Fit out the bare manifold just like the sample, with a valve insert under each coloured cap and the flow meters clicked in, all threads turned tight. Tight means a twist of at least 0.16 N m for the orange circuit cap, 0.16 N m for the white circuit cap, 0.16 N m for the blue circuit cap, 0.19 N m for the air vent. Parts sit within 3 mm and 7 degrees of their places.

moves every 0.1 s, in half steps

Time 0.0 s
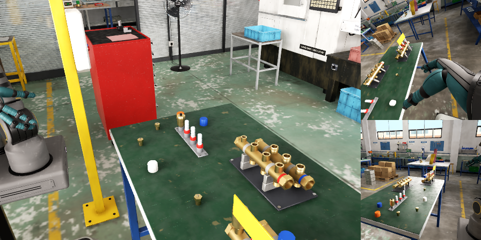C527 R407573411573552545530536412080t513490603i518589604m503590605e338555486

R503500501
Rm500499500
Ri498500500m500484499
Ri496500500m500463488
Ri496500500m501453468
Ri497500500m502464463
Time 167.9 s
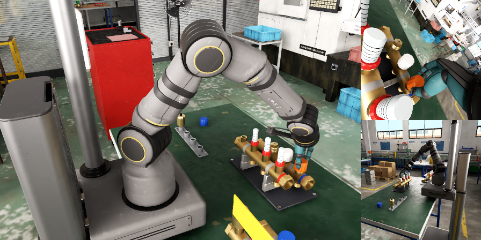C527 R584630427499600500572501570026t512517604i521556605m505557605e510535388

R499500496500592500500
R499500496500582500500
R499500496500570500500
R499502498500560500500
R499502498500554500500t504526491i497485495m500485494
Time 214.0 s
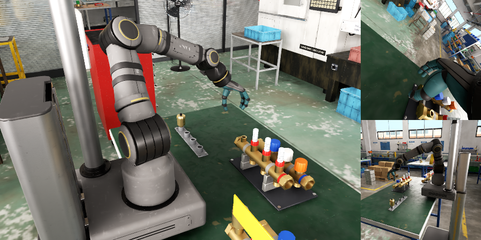C527 R543614493500600499596500529048t512509604i520570605m505570605e462538437

R401504587501380502500
R399502586503380501500
R398498584503380501500
R398498584503382501500
R397502582503382501500
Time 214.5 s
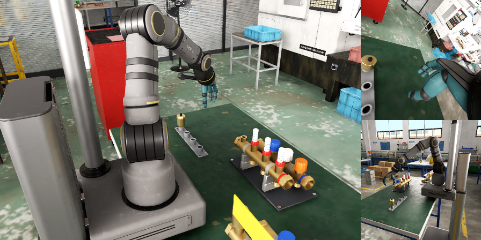C527 R522616511501600498541501591048t512509604i520570605m505570605e479530427

R399514577503388503500e561526534
R407532570504396505500e554538549
R422544557504414505500
R443546540502436506500
R464536523501460504500
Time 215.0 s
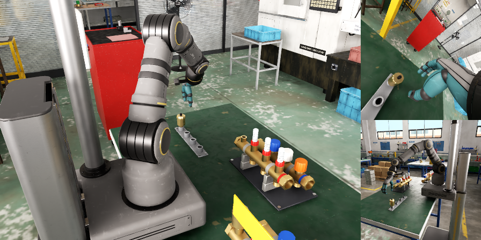C527 R503622524502600499473501596048t512509604i520570605m505570605e489537436

R482522509501480504500
hold
hold
hold
hold
hold
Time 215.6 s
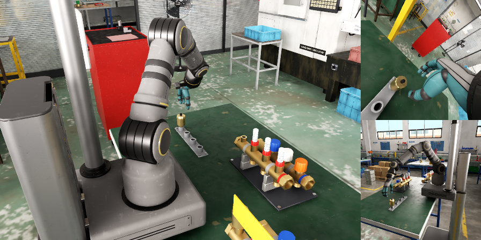C527 R501625526500600500465500594048t512509604i520570605m505570605e491539438

hold
hold
hold
R503498497
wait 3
R499504496
R496510495
R490524491
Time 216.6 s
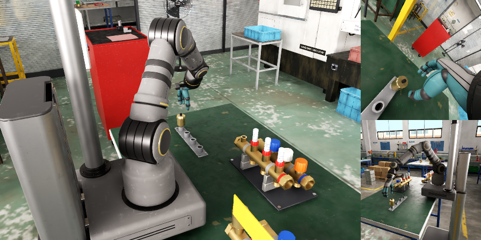C527 R500626525500600500465500594048t512509604i520570605m505570605e491539438

R487536488
R483544485
R484544487
R487540490
R491534493
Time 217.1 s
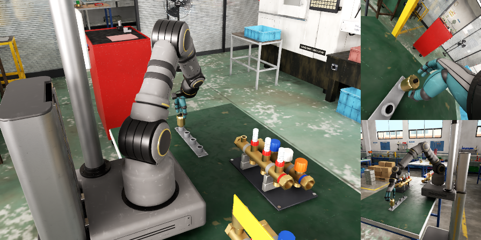C527 R497635523500600500465500594048t512509604i520570605m505570605e493540439

R496524495
R499516496
R499508498
hold
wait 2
Rt500504500i500497500m500498500
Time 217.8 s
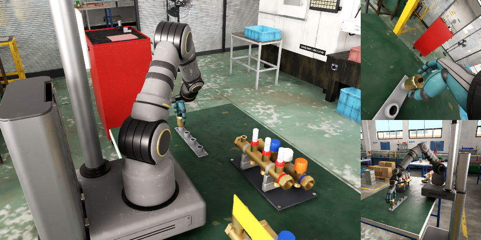C527 R496638523500600500465500594048t512509604i520569605m505570605e494542440

Rt500506500i500495500m500495500
Ri500495500
Rt500505500i500495500m500495500
R501498497500502500500t500504500i500495500m500495500
Rt500504500i500495500
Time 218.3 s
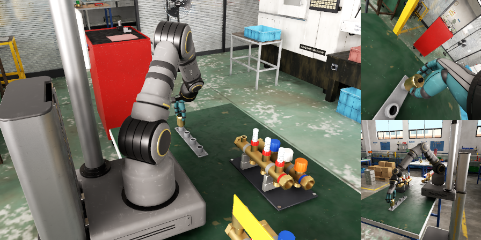C527 R496638523500600500465500594034t513516604i520562605m505562605e494542440

Ri500496500m501496500
Rt500500501i500496500m501496500
Rt500498500i500501500m500496500
Rt501504500i500498500m500499500
R501492497t501514497i499495499m500496499
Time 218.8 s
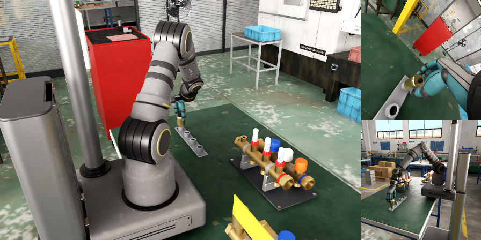C527 R496638523500600500466500594031t513516604i520560605m505559605e494542440

R501484497t502523494i499490497m500492497
R503468497t502523493i499489497m499490496
R509452494500498500500t502523494i499487497m499488496
R523438482500490500500t502522494
R544430465500478500500
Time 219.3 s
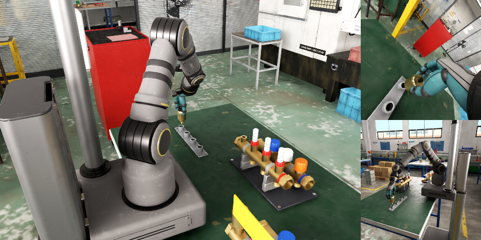C527 R498630522500600500463500593027t513518604i520558605m505559605e492539437

R571430441500464500500m500489496
R592432422500452500500e526484462
R605436406498444501500
R609440396498438501500
R610446387498436501500
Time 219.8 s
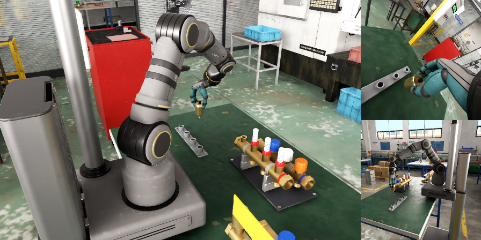C527 R517617505501600500433500574027t513518604i521558605m506559605e497535429

R607452380501434502500
R605458374501432502500
R600462369498430501500
R594470365498428501500
R587478364498428501500
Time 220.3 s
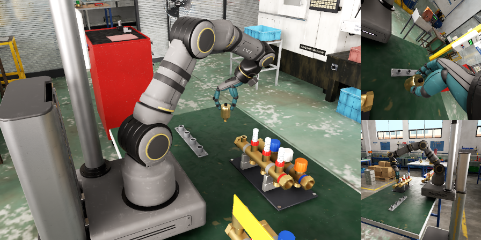C527 R538609479501600501406501534027t513518604i521558605m506559605e506537425

R577488374498434501500
R562498391498442501500e527514493
R542506423498458501500e519512499
R526510451498474501500e512508502
R514508475
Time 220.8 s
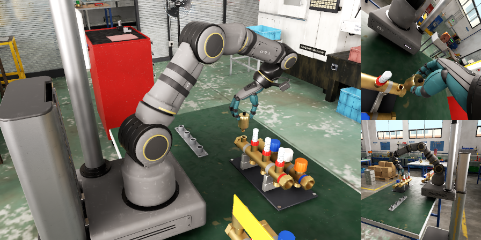C527 R548609461500600500400500501027t513518604i521558605m506559605e511540423

hold
hold
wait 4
R500502500
R500506500
R500512500
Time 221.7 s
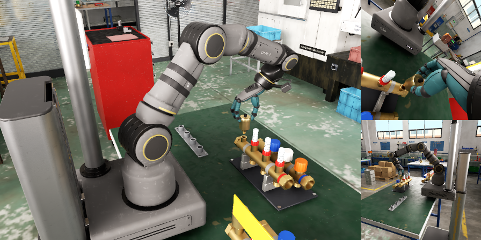C527 R548610460500600500400500500027t513518604i521558605m506559605e512540423

R497516499
R499520498
R499522498
R502518499
R502514499
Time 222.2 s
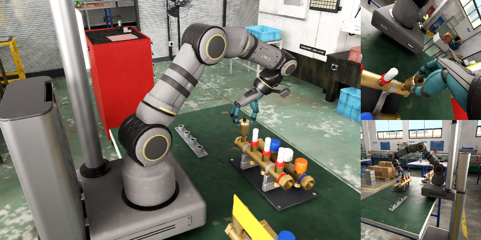C527 R548614461500600500400500500027t513518604i521558605m506559605e513541423

hold
hold
hold
R500502500500526500500t503524492
R500502500500556500500
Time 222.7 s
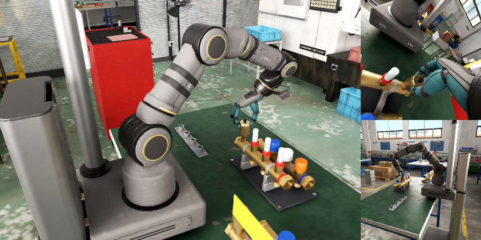C527 R548615461501600500400501507027t513518604i521558605m506558605e513541423

R500502500500594500500
R501502502500620500500
R503502501503636501500
R503502501503642501500
R504502500503644501500
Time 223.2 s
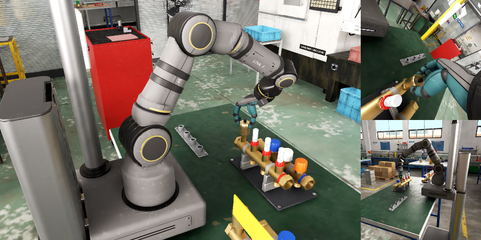C527 R548615461501600500440500580027t513518604i521558605m506558605e505533415

R504502500500644500500
R504502500500644500500
R504502499500642500500
R504502499502626499500
R503502497502610499500
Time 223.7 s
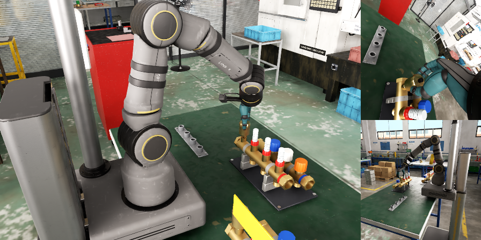C527 R549615461500600499533501594027t513518604i521558605m506558605e487525405

R503502497500596500500
R503502497500582500500
R504502499502568499500
R504502499502560499500
R504502499502554499500
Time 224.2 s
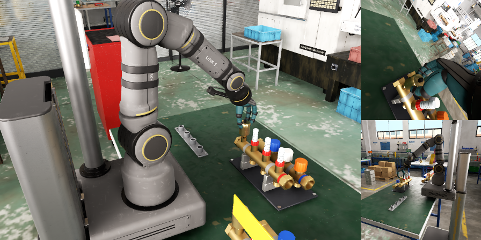C527 R549615460499600499577501564027t513518604i521558605m506559605e480524402

R504502499500552500500
R503502497500556500500
R503502497500568500500
R505502496499580498500
R505502496499590498500
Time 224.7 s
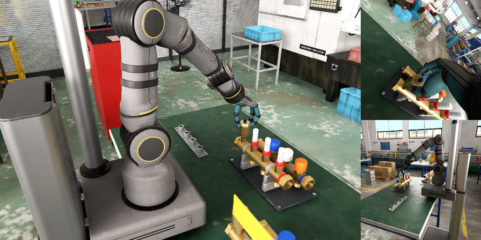C527 R549615460498600500597502524027t513519604i521558605m506559605e479524404

R505502496499606496500
R505502496499624498500
R502502495499636498500
R502502495499642498500
R500502496497644499500
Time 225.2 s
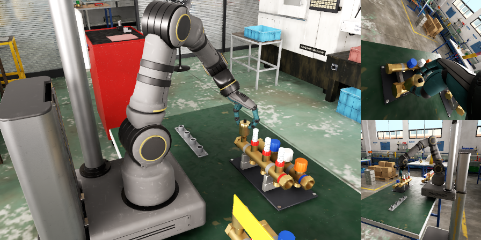C527 R549615460500600501579501439027t513518604i521557605m506558605e492527413

R500502496497644499500
R500502496498644501500
R499502496498642501500
R499502496498626501500
R499502496498604501500
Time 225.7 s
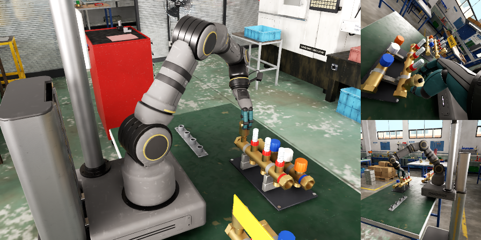C527 R548615460501600501494501400027t513518604i521557605m506558605e507538424

R499502496498568501500
hold
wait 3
Rt501519496i498491498m500493498
Rt500506499i499497499m500497499
Rt500499500i500501500m500501500
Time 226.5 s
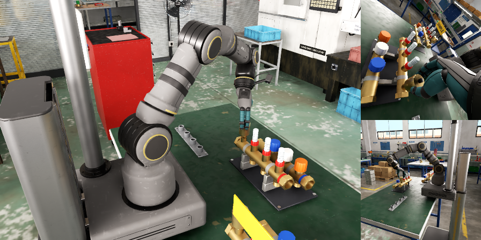C527 R548615460501600500473500404029t512516604i520557605m506558605e510541426

R501502497501498502500i500502500
R501502497501474502500t500499500i500502500m500502500
R501500497500444500500t500499500i500503500m500503500
R502498499500408500500t500496500i500507500m500506500
R502496499500382500500t500494500i500508500m500507500
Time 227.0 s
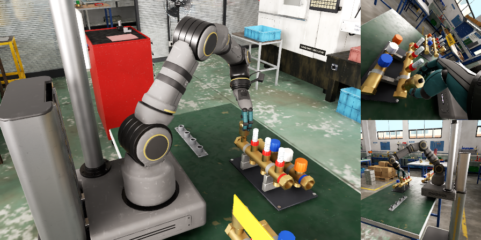C527 R548616460500600501506501400038t513513604i520563605m506563605e507538425

R504496499500368500500t500496500e443452454
R504498499499362498500t500499500
R502498499499360498500
R500498500499360498500t500501500
R500498500498360501500
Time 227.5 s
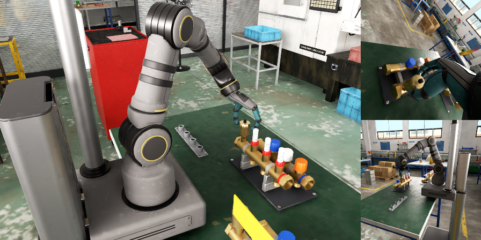C527 R549615460500600500587500451044t513510604i520568605m506567605e493528414

R499500498500362500500
R502500499500372500500
R499500498502386499500
R502498499502400499500
R503496501502418499500
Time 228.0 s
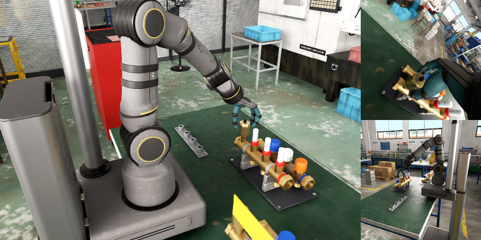C527 R548616460499600499594501534044t513511604i520568605m506567605e479524404

R506496500502434499500
R504496500502444499500
R504498500502448499500
R504500500502448499500
R504500500500442500500
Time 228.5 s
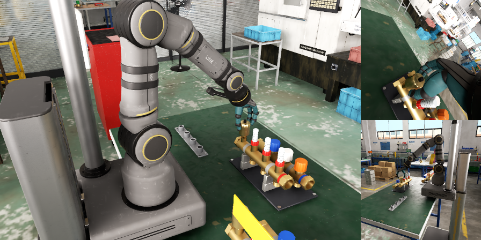C527 R549616460499600499574501568044t513511604i520568605m506567605e479524402

R503498501500434500500
R501498502502426499500
R501498504504420499500
R503498503504402499500
R503498503502382499500
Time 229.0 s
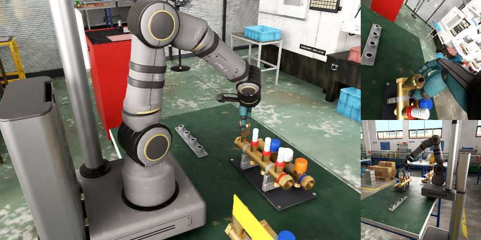C527 R549616460500600499525500597044t513511604i520568605m506567605e485525405

R502498499502366499500
R499500498500360500500
R499500498501358502500
R499500498501360502500
R500500496501360502500e574552556
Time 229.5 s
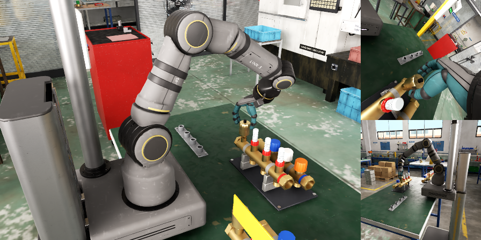C527 R548615461501600500432500573044t513511604i520568605m506567605e503532414

R500500496500360500500
R499500496498360501500
R499500498498362501500
R501500497498378501500
R502500499500400500500
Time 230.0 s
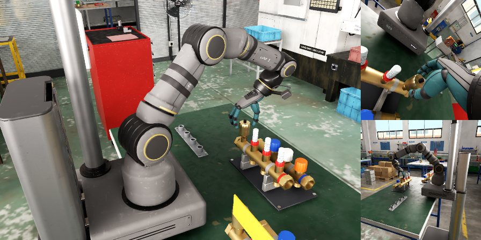C527 R548615460500600500401500486044t513511604i520568605m506567605e513542425

R500500500500436500500
R499500498500466500500
hold
hold
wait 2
Rt500505500i500495500m500496500
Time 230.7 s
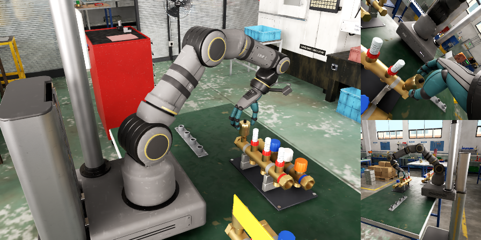C527 R548616460500600501406500466044t513511604i520568605m506567605e513543427

hold
R500498500500502500500t500505500i500495500m500496500
Rt500504500i500495500m500496500
Rt500504500i500495500m500496500
Rt500499500i500495500m500496500
